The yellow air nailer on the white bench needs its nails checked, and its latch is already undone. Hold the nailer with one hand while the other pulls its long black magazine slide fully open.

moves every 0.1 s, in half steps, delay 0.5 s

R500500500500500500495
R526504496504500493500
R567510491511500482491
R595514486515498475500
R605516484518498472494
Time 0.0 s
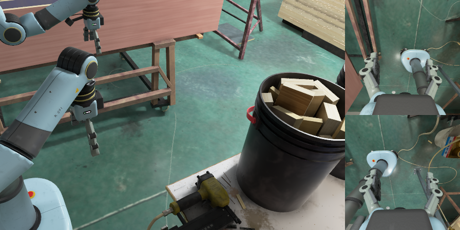C541 R457649391500600500550500414104e421618325 L431669545501600500550500413104e365637508

R605516486518498470500
R605514486518498470494
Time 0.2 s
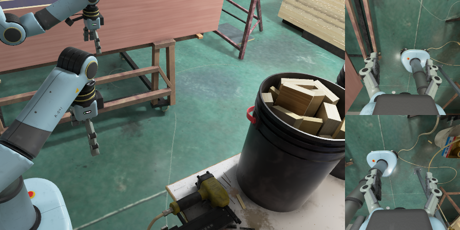C541 R459650391502600501551500414099e422617324 L431669545501600500550500413104e365637508

R604512488518498470500
R607514487516498469495
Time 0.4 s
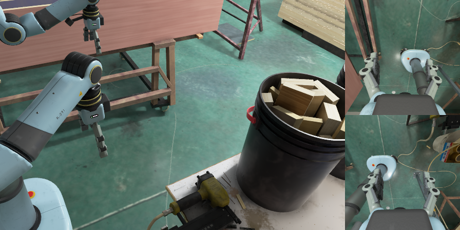C541 R468651389510599506551500414093e424609318 L431669545501600500550500413104e365637508

R605514486516500469500
R603514486518500470494
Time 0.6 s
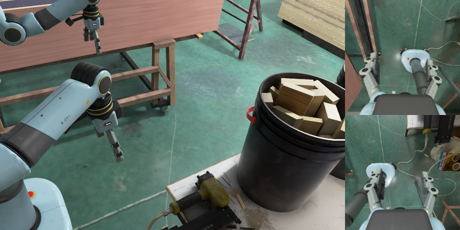C541 R479653388519597512551500414088e425602314 L431669545501600500550500413104e365637508

R603514486518498470500
R603514486516498469497
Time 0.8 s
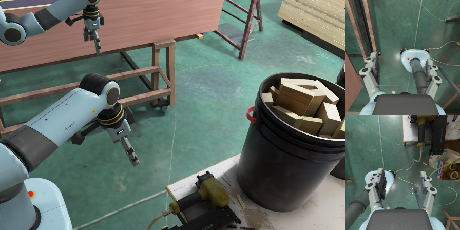C541 R490655387529594518552501415082e426598313 L431669545501600500550500413104e365637508

R594512490515500473500
R577510491512500476500
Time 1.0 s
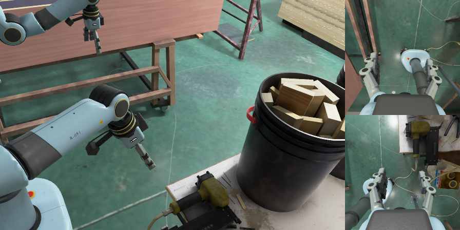C541 R501657385538590524553501415077e425601314 L431669545501600500550500413104e365637508

R550506492507500483500
R522502495
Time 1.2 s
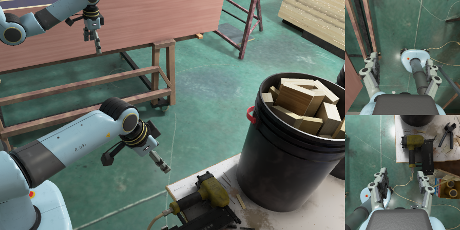C541 R511658384546584530553501415071e425604316 L431669545501600500550500413104e365637508

L498498499
hold
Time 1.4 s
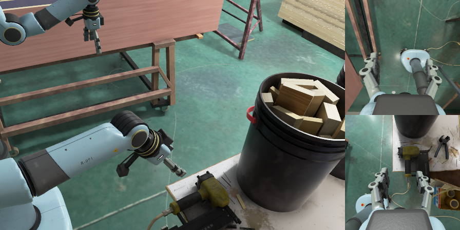C541 R521660383553577535554501416069e425610320 L431669545501600500550500413104e365637508

hold
R500502500 L500504500
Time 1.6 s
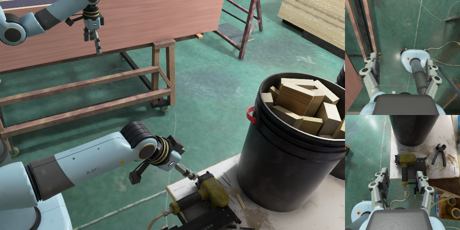C541 R527660382558573537554500416069e425613322 L431669545501600500550500413104e365637508

R500514500e501512498 L500514500e500514500
R500528500e501526498 L498528499e500530500
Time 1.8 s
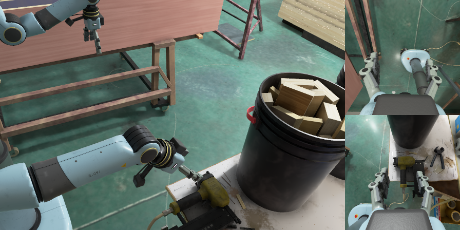C541 R528660382558572537554500416069e425613323 L431669545501600500550500413104e365637508

R498542499e501540498 L498542499e500542500
R500550500e499546502 L500550500e498546499
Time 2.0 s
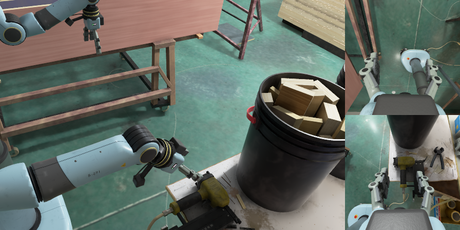C541 R528660382559572537554500416069e425613323 L431669545501600500550500413104e365637508

R500554500e499550504 L500554500e498546499
R500548500e500544500 L498548499e498546499
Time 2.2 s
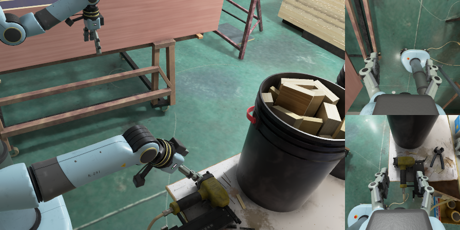C541 R528661382559572537554499416069e425614323 L431670545501600500550500413104e365638508

R498542499e501540498 L498542499e500544500
R498540499e501538496 L498540499e500544500
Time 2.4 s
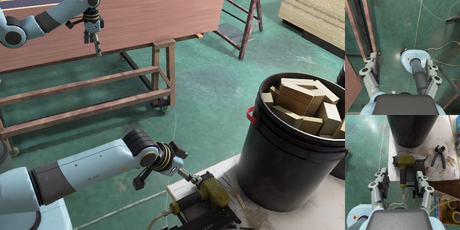C541 R528666382559572537554499416069e425618323 L431675545501600500550500413104e364642508

R500540500e501540498 L500542500e502544501
R500542500e502540499 L500542500e502544501
